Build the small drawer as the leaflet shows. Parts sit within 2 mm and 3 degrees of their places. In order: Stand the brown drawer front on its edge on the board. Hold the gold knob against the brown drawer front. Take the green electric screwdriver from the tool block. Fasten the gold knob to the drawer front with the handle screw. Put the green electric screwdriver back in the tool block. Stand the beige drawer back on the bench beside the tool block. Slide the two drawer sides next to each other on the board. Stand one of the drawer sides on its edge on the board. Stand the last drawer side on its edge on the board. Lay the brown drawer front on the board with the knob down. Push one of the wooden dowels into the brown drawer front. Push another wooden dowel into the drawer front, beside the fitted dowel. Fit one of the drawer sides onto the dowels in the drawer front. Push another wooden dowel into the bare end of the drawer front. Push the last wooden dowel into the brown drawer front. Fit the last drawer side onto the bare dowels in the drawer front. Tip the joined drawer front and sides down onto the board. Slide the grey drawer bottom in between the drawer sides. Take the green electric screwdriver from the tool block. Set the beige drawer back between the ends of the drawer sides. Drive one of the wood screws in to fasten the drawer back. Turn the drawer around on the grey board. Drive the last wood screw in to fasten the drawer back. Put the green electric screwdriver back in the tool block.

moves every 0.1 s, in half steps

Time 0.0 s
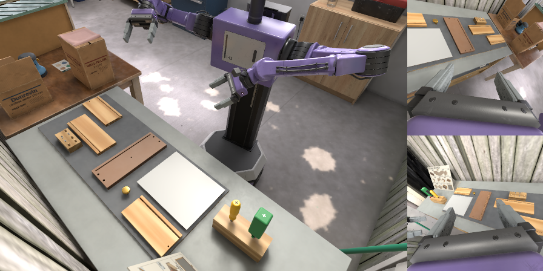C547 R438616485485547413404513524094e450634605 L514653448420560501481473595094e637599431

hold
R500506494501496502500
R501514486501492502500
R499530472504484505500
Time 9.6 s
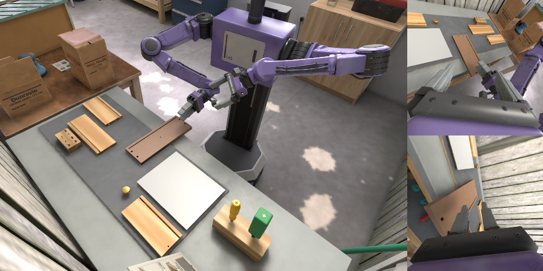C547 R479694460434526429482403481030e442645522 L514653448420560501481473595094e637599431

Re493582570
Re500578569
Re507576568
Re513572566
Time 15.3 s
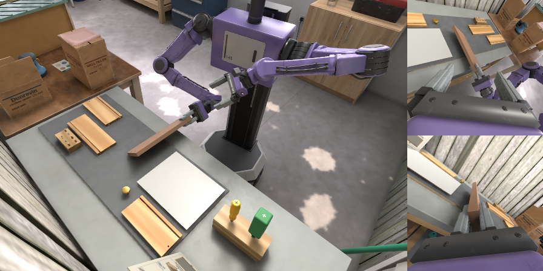C547 R482698455432500427452425545022e452678541 L514653448420560501481473595094e637599431

R500478484472498471500
R501480483471500470500
R503482482471500470500
R503484482471500470500
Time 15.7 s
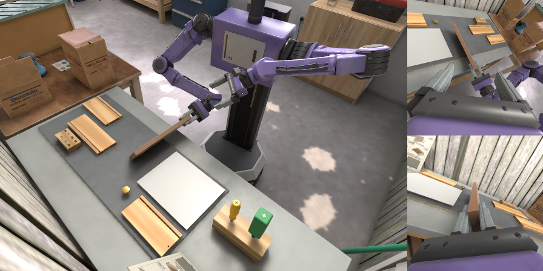C547 R482694451432500427438448558022e452677539 L514653448420560501481473595094e637599431

R504488480471498470500
R503490479469498471500
R503492476469496471500
R504492475471496470500
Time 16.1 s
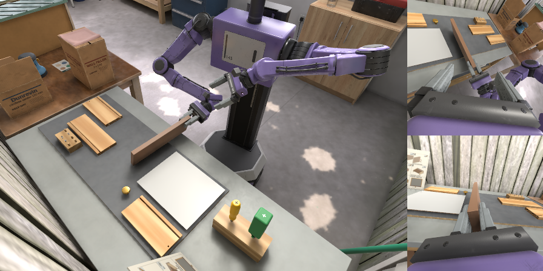C547 R482692448432500427430472566022e453676536 L514653448420560501481473595094e637599431

R506494473471496470500
R504498478475498474500e509504486
R504502480479498479500
R502504487487496485500
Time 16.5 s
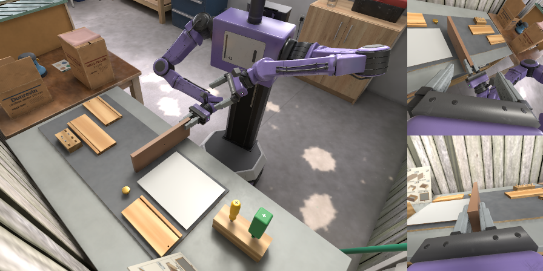C547 R482692444432499427427493568023e454677533 L514654448420560501481473595094e637599431

R502506493
hold
hold
hold
R499500498500498500500
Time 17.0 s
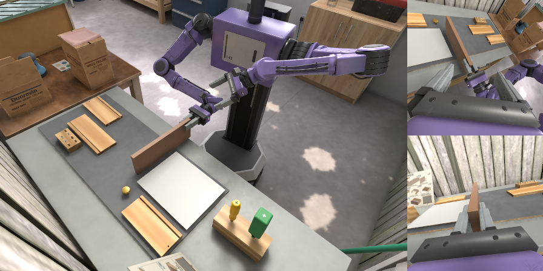C547 R483692443433499426426500567022e454676533 L514653448420560501481473595094e637599431

hold
hold
hold
R500498500500498500500
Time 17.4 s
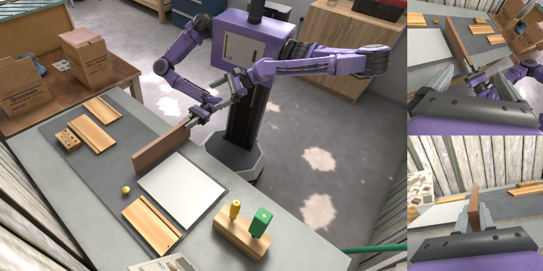C547 R483692443433499426426500567022e454676533 L514653448420560501481473595094e637599431

hold
hold
hold
hold
R502500499500498500507 L489506491497502500500
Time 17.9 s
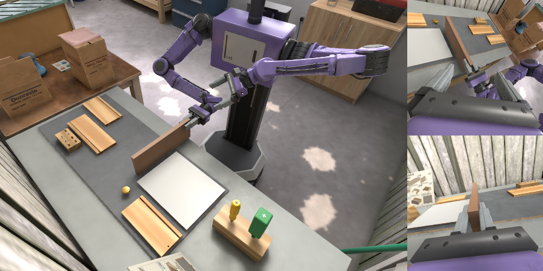C547 R482692443433499426426500567022e453676533 L514653448420560501481473595094e637599431

R500500500500500500518 L474512480496502501491
L453522462493504501500
R501502502500502500505 L434532446490506501483
R504504505 L421538434486508502500
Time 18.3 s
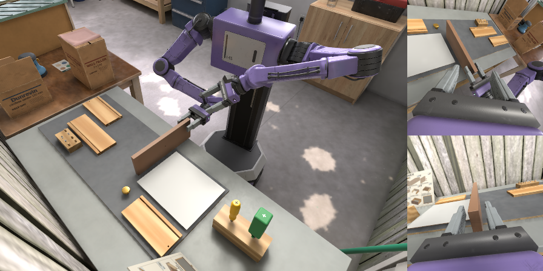C547 R483692443433499426426500567045e454676533 L506657442420560500484477596071e629598428

R511506509499502498500 L414542429483508502485
R523506523 L414542426483508502500
R536502538 L413542428483508502500
R544498550501500502500 L414540426484506503500
